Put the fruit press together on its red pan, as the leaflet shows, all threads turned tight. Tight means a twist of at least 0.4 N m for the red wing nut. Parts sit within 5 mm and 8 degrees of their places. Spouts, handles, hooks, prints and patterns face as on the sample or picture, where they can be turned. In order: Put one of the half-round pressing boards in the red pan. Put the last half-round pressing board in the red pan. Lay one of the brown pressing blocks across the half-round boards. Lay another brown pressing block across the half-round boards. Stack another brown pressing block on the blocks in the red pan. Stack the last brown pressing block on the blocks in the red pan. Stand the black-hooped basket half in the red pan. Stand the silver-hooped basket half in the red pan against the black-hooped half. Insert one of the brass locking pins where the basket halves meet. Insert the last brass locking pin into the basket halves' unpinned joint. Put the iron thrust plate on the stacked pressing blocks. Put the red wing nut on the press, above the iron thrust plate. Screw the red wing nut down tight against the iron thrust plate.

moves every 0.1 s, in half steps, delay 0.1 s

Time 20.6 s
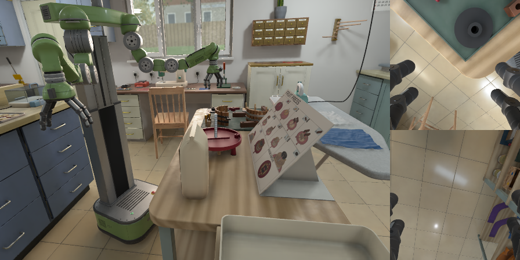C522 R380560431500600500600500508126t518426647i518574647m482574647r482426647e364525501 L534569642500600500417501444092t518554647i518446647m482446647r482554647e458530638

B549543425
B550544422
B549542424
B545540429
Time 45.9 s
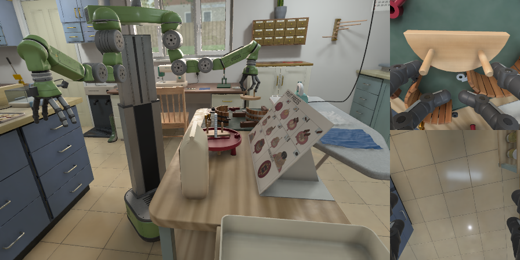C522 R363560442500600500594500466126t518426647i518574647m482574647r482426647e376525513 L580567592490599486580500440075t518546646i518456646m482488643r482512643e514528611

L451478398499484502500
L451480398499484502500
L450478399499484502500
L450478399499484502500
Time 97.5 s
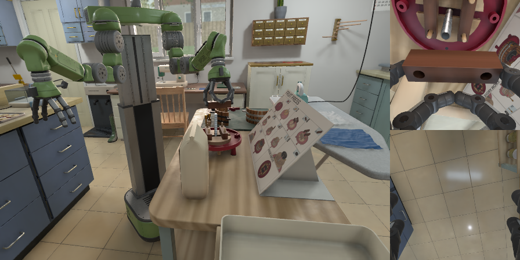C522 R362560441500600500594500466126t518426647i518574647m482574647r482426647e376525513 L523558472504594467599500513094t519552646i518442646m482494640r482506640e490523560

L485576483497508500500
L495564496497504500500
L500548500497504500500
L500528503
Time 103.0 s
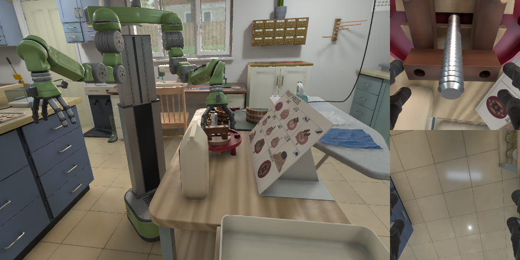C522 R362560442500600500594500466126t518426647i518574647m482574647r482426647e376525513 L521582468502594466600500506113t519563647i518434647m482437647r482563646e489535560

L506440548504492501500t500502500i500499500m500498500r500502500e499498517
L512446575507490501500
L520462594509488502500
L526480602509486502500
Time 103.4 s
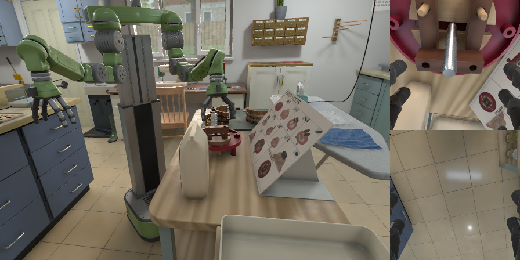C522 R362560441500600500594500466126t518426647i518574647m482574647r482426647e376525513 L522572476503595468599500511113t519564647i518435647m482435647r482564646e488535564

L535494604510486503500
L543506600512486501500
L553512595512486501500
L559516590510486503500
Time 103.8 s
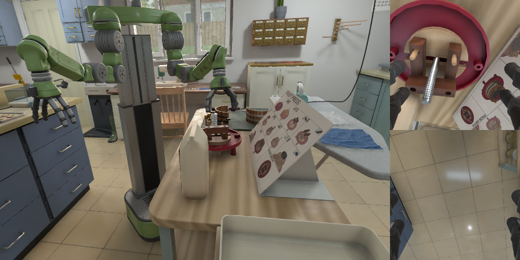C522 R362560442500600500594500466126t518426647i518574647m482574647r482426647e376525513 L529570497505596474598500521114t519565647i518435647m482435647r482565646e489538575

L568518584510486503500
L575520579510486503500
L581518572510486503500
L586516562510486503500
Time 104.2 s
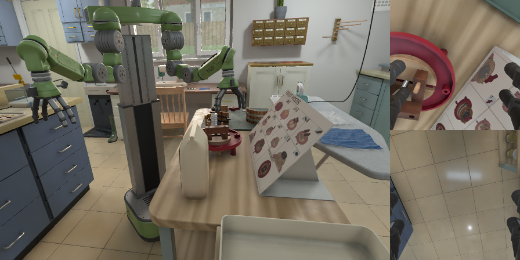C522 R362560442500600500594500466126t518426647i518574647m482574647r482426647e376525513 L542573514506598481595500530114t519565647i518435647m482435647r482565646e493539582

L588516554510486503500
L584514546509488502500
L571510536507490501500
L548506523503492500500
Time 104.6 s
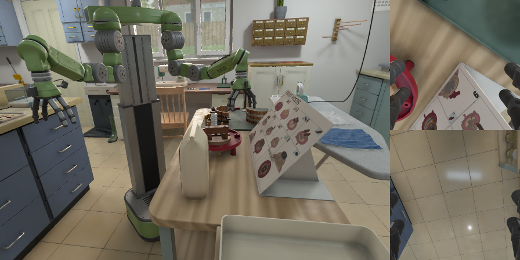C522 R363560442500600500594500466126t518426647i518574647m482574647r482426647e376525513 L560577525504599488592501539114t519565647i518435647m482435647r482565646e502536582

L524502511
L506500505501498498500
hold
hold
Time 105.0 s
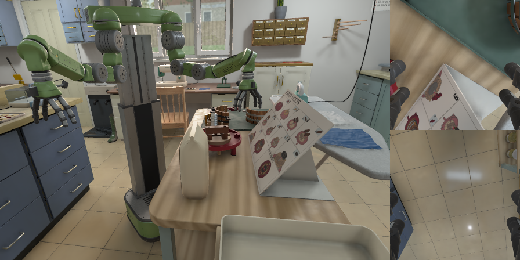C522 R363560442500600500594500466126t518426647i518574647m482574647r482426647e376525513 L567578528504599490590500543114t519565647i518435647m482435647r482565646e506535582

hold
hold
hold
L499500502
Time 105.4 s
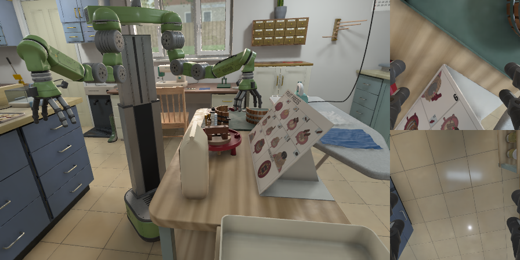C522 R363560442500600500594500466126t518426647i518574647m482574647r482426647e376525513 L567578528505599491590500543114t519565647i518435647m482435647r482565646e506535582

hold
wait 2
B500499502
B501493508
B502485517
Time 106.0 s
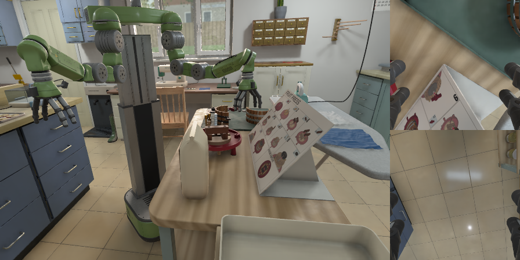C522 R363560441500600500594500467126t518426647i518574647m482574647r482426647e376525513 L567578528505599491590500543114t519565647i518435647m482435647r482565646e506535582

B503476527
B504469536
B506461545
B508454553
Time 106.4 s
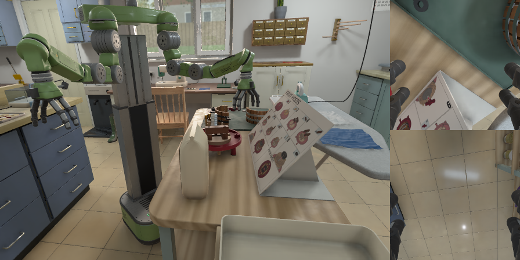C522 R370560431499600499597500475126t518426647i518574647m482574647r482426647e376525504 L566578535505599491586500550114t519565647i518435647m482435647r482565646e501535582

B509448560
B509444565
B510441570
B511438573
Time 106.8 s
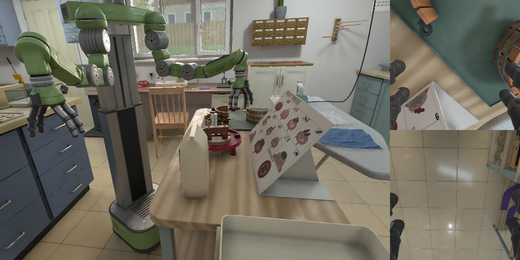C522 R386560409500600500600500492126t518426647i518574647m482574647r482426647e379525484 L560578545507599492576500565114t519565647i518435647m482435647r482565646e490535582

B512437575
B512437574
B512438573
B511439571
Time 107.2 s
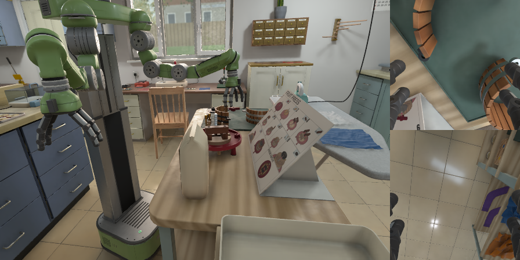C522 R413560385500600500599500516126t518426647i518574647m482574647r482426647e391525454 L551578559509599494559500581114t519565647i518435647m482435647r482565646e472535577

B510442568
B509446563
B508452556
B507458550
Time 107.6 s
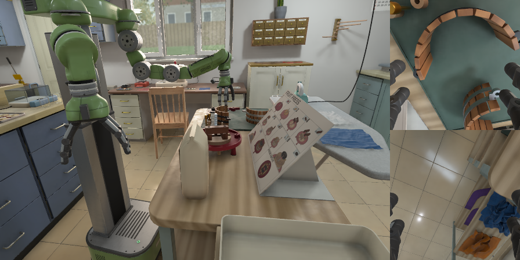C522 R436561373500600500595500532126t518426647i518574647m482574647r482426647e401525440 L542578567509599496545500590114t519565647i518435647m482435647r482565646e463535573

B505465541
B504473532
B502481523
B501489513
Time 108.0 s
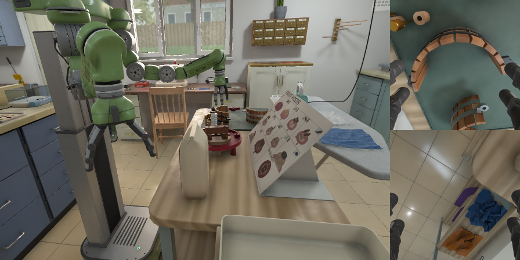C522 R452561367500600500591500542126t518426647i518574647m482574647r482426647e411525428 L536578572510599497534500594114t519565647i518435647m482435647r482565646e456535568

hold
hold
hold
hold
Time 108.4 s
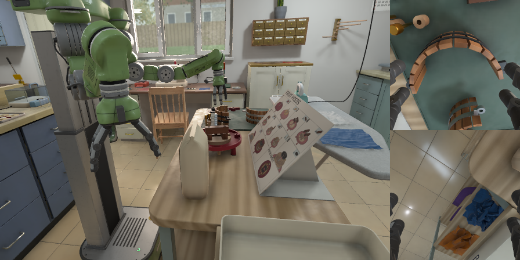C522 R454560367500600500590500544126t518426647i518574647m482574647r482426647e412525427 L535578573510599497533500594114t519565647i518435647m482435647r482565646e454535567

hold
hold
hold
hold
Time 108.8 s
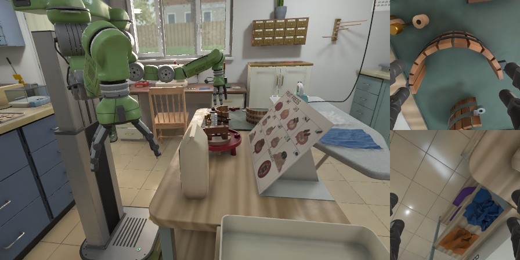C522 R454560367500600500590500544126t518426647i518574647m482574647r482426647e412525426 L535578573510599497533500594114t519565647i518435647m482435647r482565646e454535567

hold
hold
L493498511500498502500
L485498524500496502500
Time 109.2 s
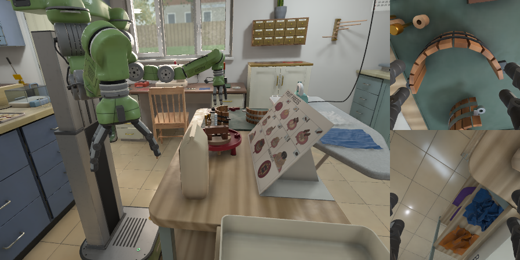C522 R454560367500600500590500544126t518426647i518574647m482574647r482426647e412525426 L535578573510599497533500594114t519565647i518435647m482435647r482565646e454535567

L471500547503492506500
L457502569503488508500
L449516582503484510500
L449532582503484510500
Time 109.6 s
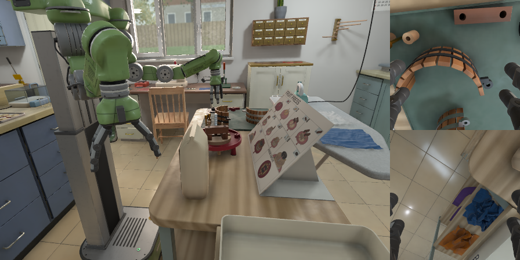C522 R454560366500600500590500544126t518426647i518574647m482574647r482426647e412525426 L529579583506600499527500596114t519565647i518435647m482435647r482565646e452535570

L459554567501488510500
L471566547501494506500
L485562526
L491550511502498502500
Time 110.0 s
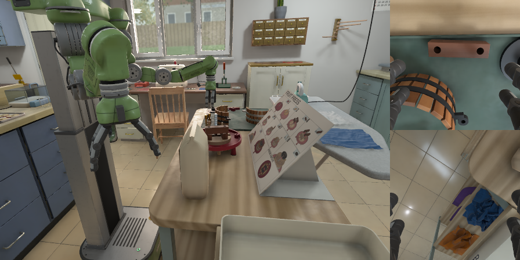C522 R454560367500600500590500544126t518426647i518574647m482574647r482426647e412525426 L521590596500600500519500598114t519565647i518435647m482435647r482565646e448539575

L496532502
L496518500
hold
hold
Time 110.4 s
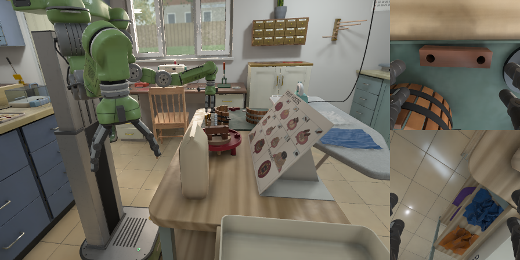C522 R454560367500600500590500544126t518426647i518574647m482574647r482426647e412525426 L521597596499600500519500598114t519565647i518435647m482435647r482565646e447543575

hold
hold
L500512502
L498526502500502500500
L498538502
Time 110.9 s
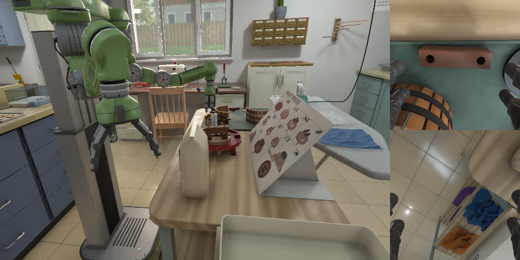C522 R454560367500600500590500544126t518426647i518574647m482574647r482426647e412525426 L521597596500600500519500598114t519565647i518435647m482435647r482565646e447543575

L498542502500502498500
L498534502
L496520500
L498508500
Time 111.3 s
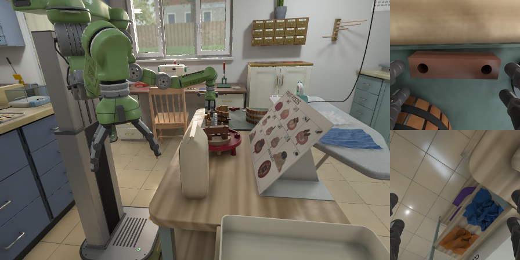C522 R454560367500600500590500544126t518426647i518574647m482574647r482426647e412525426 L521605597500600500520500598114t519565647i518435647m482435647r482565646e447546575

hold
hold
hold
Lt500493500i500505500m500506500r500494500
Lt500488500i500511500m500512500r500488500
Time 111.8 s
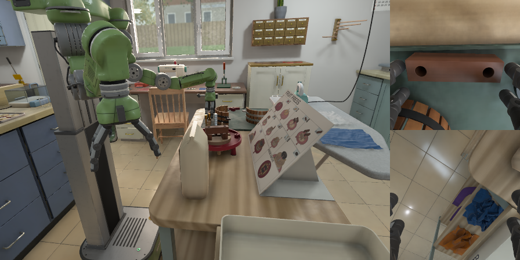C522 R454560367500600500590500544126t518426647i518574647m482574647r482426647e412525426 L521607597500600500520500598114t519565647i518435647m482435647r482565646e447547575

Lt500488500i500511500m500512500r500488500
Li500511500m500512500r500488500
Lt500507500i500499500m500512500r500488500
Lm500512500r500488500
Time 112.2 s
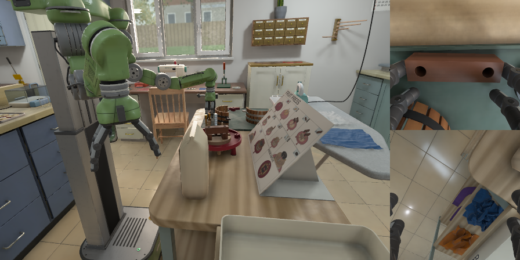C522 R454560367500600500590500544126t518426647i518574647m482574647r482426647e412525426 L521607597500600500520500598097t519556647i518443646m482449646r482551646e447547575

Lm500512500r500488500
Lt500492500i500510501m500506500r500494500
Lt500479501i500526500m500518498r500482498
Lt500491500i500504500m500503500r500497500
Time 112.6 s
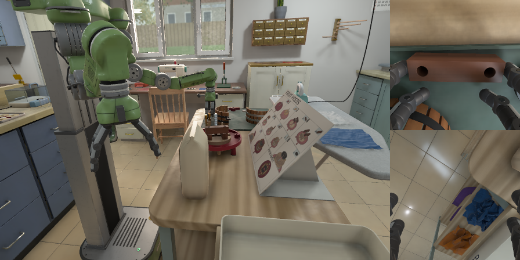C522 R454560367500600500590500544126t518426647i518574647m482574647r482426647e412525426 L521607597500600500520500598098t519558647i518444647m482461646r482539646e447547575

Lt500490500i500510501m500509499r500491499
Lt500480500i500526500m500516496r500484496
Lt500472498i500542496m500529490r500471490
Lm500524492r500476492
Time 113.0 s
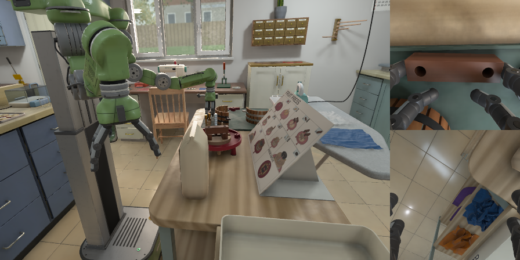C522 R454560367500600500590500544126t518426647i518574647m482574647r482426647e412525426 L521607597500600500520500598095t519554646i518443647m482477644r482523644e447547575

Lt500468496i500547492m500518493r500482493
Lt500469497i500546493m500508498r500492498
hold
hold
L498490500
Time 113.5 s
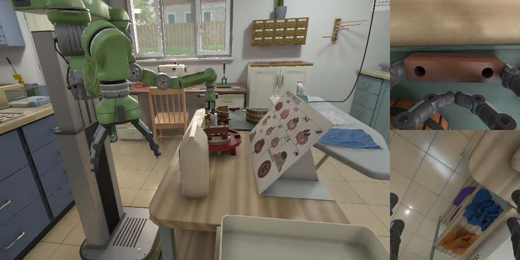C522 R454560367500600500590500544126t518426647i518574647m482574647r482426647e412525426 L521607597500600500520500598094t519553646i518443646m482494639r482506639e447547575

L498476500
L498452496500498500500
L497432490498496500500
L497412476500490500500
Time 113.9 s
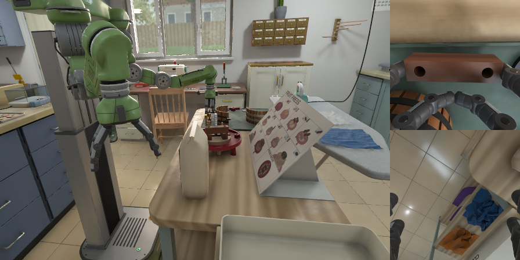C522 R454560367500600500590500544126t518426647i518574647m482574647r482426647e412525426 L521600596500600500519500598094t519553646i518443646m482494639r482506639e447545575

L496404460500484502500
L497410440500474502500
L496424424498468502500
L497444420498464500500
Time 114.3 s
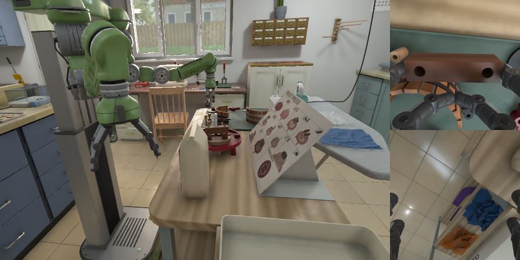C522 R454560367500600499590500544126t518426647i518574647m482574647r482426647e412525426 L521582587500600501505499600094t519553646i518443646m482494639r482506639e447537572

L496462424498464500500
L496476428498462502500
L496482430500462502500e501484472
L496488430500462500500
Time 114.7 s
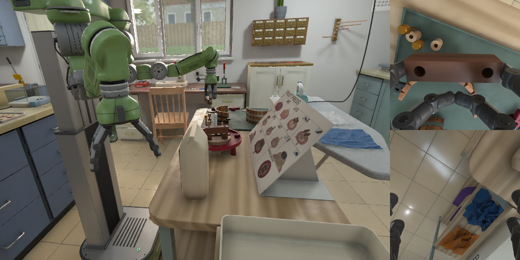C522 R454560367500600500590500544126t518426647i518574647m482574647r482426647e412525426 L520575571500600500479500598094t519553646i518443646m482494639r482506639e445530566

L496492430498462500500
L496494430498462500500
L496494430500462500500
L496496430500462500500
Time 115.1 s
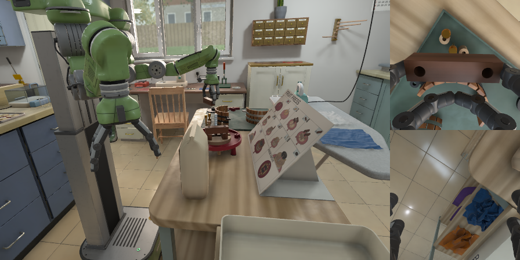C522 R454560367500600500590500544126t518426647i518574647m482574647r482426647e412525426 L520573556500600500453500588094t519553646i518443646m482494639r482506639e445528560

L496496430498462500500
L496494430498462500500
L496494430498462500500
L497494432500464500500
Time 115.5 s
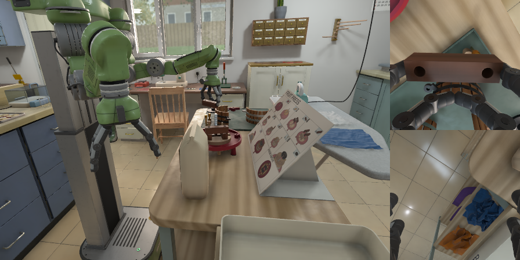C522 R454560367500600500590500544126t518426647i518574647m482574647r482426647e412525426 L520573541499600500431499572094t519553646i518443646m482494639r482506639e445524554

L497496432500462500500
L496494430500462498500
Re502498500 L496496430498462498500e511498471
Re502496500 L497496432498462500500e515504468
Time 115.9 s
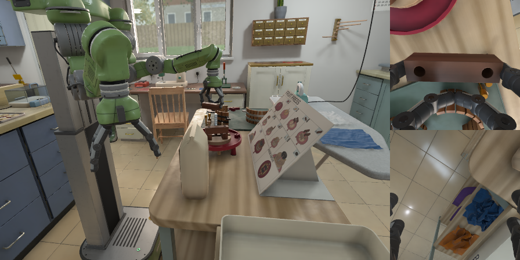C522 R454560366500600500590500544126t518426647i518574647m482574647r482426647e412525426 L519572526500600501414499551094t519553646i518443646m482494639r482506639e446521548

L497498432498462500500e515498468
L496498430498462500500
L495500432500464500500
L495502434500464500500
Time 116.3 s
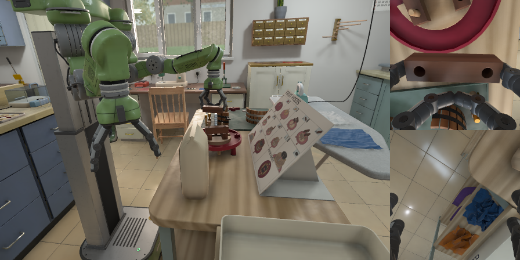C522 R454560367500600500590500544126t518426647i518574647m482574647r482426647e412524426 L519572511499600500403499526094t519553646i518443646m482494639r482506639e448520542

L495504438500466498500
L496506446498470498500
L497508456498476498500
L496512468498482500500
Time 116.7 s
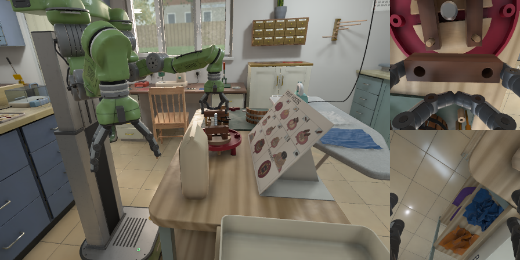C522 R454560366500600500590500544126t518426647i518574647m482574647r482426647e412525427 L519573498499600500400499503094t519553646i518443646m482494639r482506639e450517535

L498516478500486500500
L499512488
L498508496500496498500
L498502500498498498500
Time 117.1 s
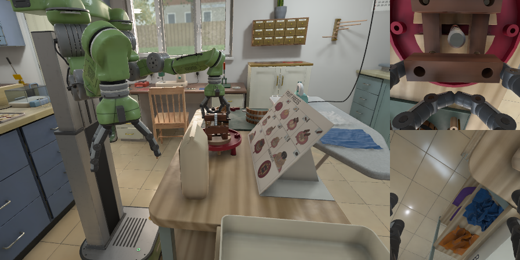C522 R454560366500600500590500544126t518426647i518574647m482574647r482426647e412525427 L519576494499600501400499495094t519553646i518443646m482494639r482506639e452517532

hold
hold
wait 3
L496498504
hold
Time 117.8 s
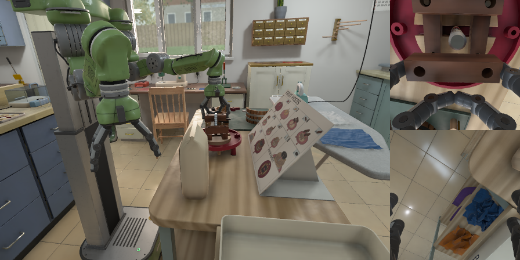C522 R454560366500600500590500544126t518426647i518574647m482574647r482426647e412525427 L519577494500600500400500494094t519553646i518443646m482494639r482506639e451517532

hold
hold
L494504505
L492510505e500512500
Re502500498 L494512505e502518498
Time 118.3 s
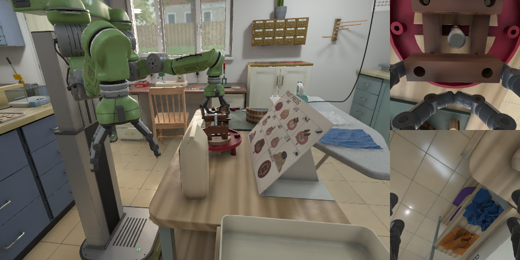C522 R454560366500600500590500544126t518426647i518574647m482574647r482426647e412525427 L518577494500600500400500494094t519553646i518443646m482494639r482506639e451517532

L496508504
L498506502500500500500
L498506502
L496510502
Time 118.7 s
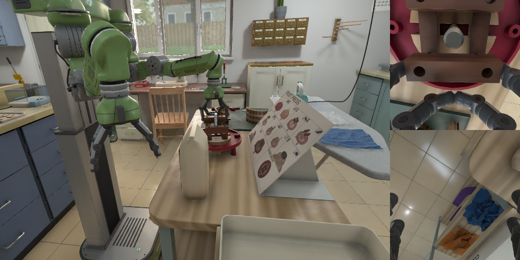C522 R454560366500600500590500544126t518426647i518574647m482574647r482426647e412524427 L518579494500600500400500494094t519553646i518443646m482494639r482506639e451520532

L496512502
L496516502
L498520504
L498518504
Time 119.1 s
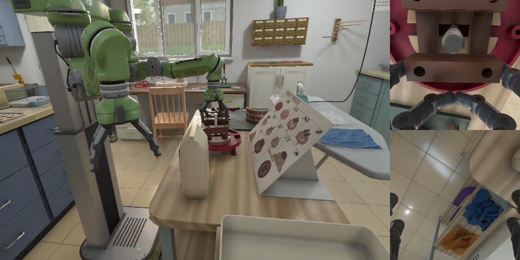C522 R454560366500600500590500544126t518426647i518574647m482574647r482426647e412524427 L518582494500600500400500494094t519553646i518443646m482494639r482506639e451521532

L498510502
hold
hold
hold
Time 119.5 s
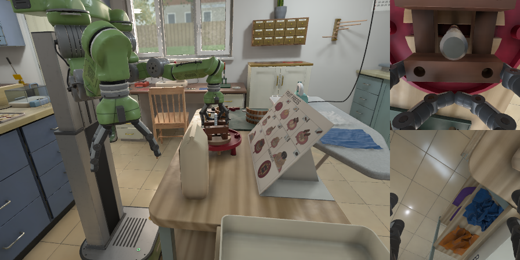C522 R454560366500600500590500544126t518426647i518574647m482574647r482426647e412524427 L518585494500600500400500494094t519553646i518443646m482494639r482506639e451523532

Lt500484500i500524500m500503499r500497499
Lt500499500i500500501m500501500r500499500
Lt500501500i500499500m500499500r500501500
Lt500502500i500499500m500498500r500502500
Lt500502500i500499500m500498500r500502500
Lt500503500i500499500m500497500r500503500
Lt500506500i500493500m500483504r500517504
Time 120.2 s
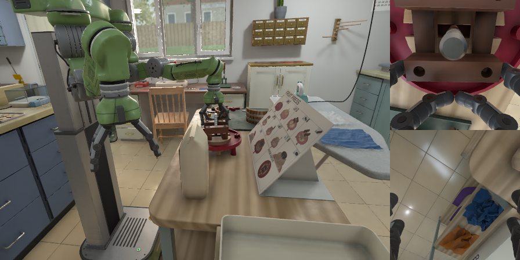C522 R454560366500600500590500544126t518426647i518574647m482574647r482426647e412524427 L518585494500600500400500494100t519556646i518439646m482492640r482508640e451523532

Lt500510500i500488500m500469506r500531506
Lt500512500i500488500m500458506r500542506
Lm500461503r500540503
Lm500473501
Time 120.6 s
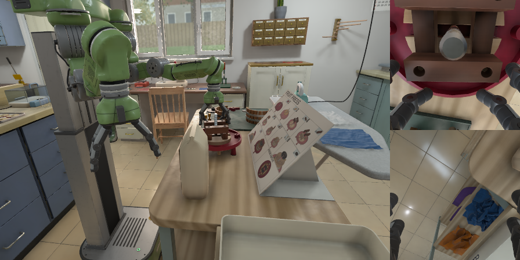C522 R454560366500600500590500544126t518426647i518574647m482574647r482426647e412524427 L518585494500600500400500494125t519568646i518427646m482458647r482542647e451523532

Lt500499500r500514499
Lt500497500
Lt500495500i500501500
Lt500495500i500503500
Li500504500
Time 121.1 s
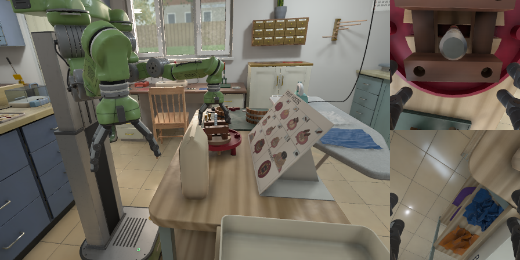C522 R454560366500600500590500544126t518426647i518574647m482574647r482426647e412524427 L518585494500600500400500494120t519564646i518428647m482438647r482562646e451523532

Li500504500
Li500504500
Li500504500
L498494504i500504500
L498484504i500504500
L500468516i500503500
L502450538500502500500
